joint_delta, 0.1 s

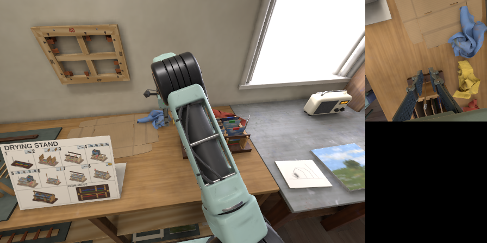R joints -20 49 -16 70 13 63 93, 638 115 185, 1 0 -100, 100 1 1, 20. Torso joints 453. Base. Camera 3 123 746, 74 -11 -67, -15 -99 0

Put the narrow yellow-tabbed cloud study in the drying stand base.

B500509500
